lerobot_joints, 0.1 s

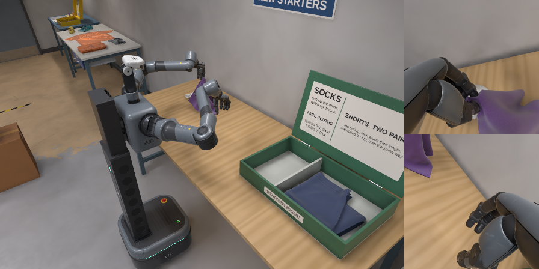R joints 60 86 -38 135 83 -71 44, 505 -154 251, -1 1 -100, 91 42 0, 42, tips 17 17 124, 26 76 125, 6 76 124, -15 77 121. L joints 84 76 -70 103 64 -87 82, 655 306 261, 3 2 -100, -81 -59 -4, 1, tips 17 -41 122, 25 -59 125, 6 -58 123, -13 -53 121. Torso joints 570. Base. Camera -310 -1376 1076, 40 72 -56, 85 -52 -6
{"right_j1.pos": 60.0, "right_j2.pos": 85.9, "right_j3.pos": -38.0, "right_j4.pos": 135.3, "right_j5.pos": 82.8, "right_j6.pos": -70.6, "right_j7.pos": 44.0, "right_grip.pos": 44, "right_thumb_x.pos": 16.7, "right_thumb_y.pos": 17.4, "right_thumb_z.pos": 123.7, "right_index_x.pos": 26.1, "right_index_y.pos": 75.5, "right_index_z.pos": 124.7, "right_middle_x.pos": 5.6, "right_middle_y.pos": 75.8, "right_middle_z.pos": 124.5, "right_ring_x.pos": -15.2, "right_ring_y.pos": 76.6, "right_ring_z.pos": 121.3, "left_j1.pos": 83.7, "left_j2.pos": 76.0, "left_j3.pos": -70.1, "left_j4.pos": 103.3, "left_j5.pos": 63.9, "left_j6.pos": -87.0, "left_j7.pos": 81.8, "left_grip.pos": 1, "left_thumb_x.pos": 17.3, "left_thumb_y.pos": -41.3, "left_thumb_z.pos": 121.6, "left_index_x.pos": 24.6, "left_index_y.pos": -59.3, "left_index_z.pos": 124.6, "left_middle_x.pos": 5.6, "left_middle_y.pos": -57.6, "left_middle_z.pos": 123.4, "left_ring_x.pos": -13.1, "left_ring_y.pos": -53.0, "left_ring_z.pos": 121.3, "t1.pos": 569.5, "forward.pos": 0.0, "left.pos": 0.0, "turn_left.pos": 0.0}

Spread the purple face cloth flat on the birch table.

{"right_j1.pos": 59.9, "right_j2.pos": 85.9, "right_j3.pos": -38.1, "right_j4.pos": 135.3, "right_j5.pos": 82.7, "right_j6.pos": -70.5, "right_j7.pos": 44.0, "right_grip.pos": 44, "right_thumb_x.pos": 16.8, "right_thumb_y.pos": 17.2, "right_thumb_z.pos": 123.7, "right_index_x.pos": 26.2, "right_index_y.pos": 75.4, "right_index_z.pos": 124.7, "right_middle_x.pos": 5.6, "right_middle_y.pos": 75.5, "right_middle_z.pos": 124.5, "right_ring_x.pos": -15.4, "right_ring_y.pos": 76.4, "right_ring_z.pos": 121.3, "left_j1.pos": 86.9, "left_j2.pos": 76.1, "left_j3.pos": -68.5, "left_j4.pos": 104.1, "left_j5.pos": 65.0, "left_j6.pos": -88.4, "left_j7.pos": 78.8, "left_grip.pos": 0, "left_thumb_x.pos": 22.2, "left_thumb_y.pos": -75.0, "left_thumb_z.pos": 101.7, "left_index_x.pos": 22.6, "left_index_y.pos": -35.0, "left_index_z.pos": 113.3, "left_middle_x.pos": 5.6, "left_middle_y.pos": -47.9, "left_middle_z.pos": 118.5, "left_ring_x.pos": -13.2, "left_ring_y.pos": -52.9, "left_ring_z.pos": 121.3, "t1.pos": 570.1, "forward.pos": 0.0, "left.pos": 0.0, "turn_left.pos": 0.0}
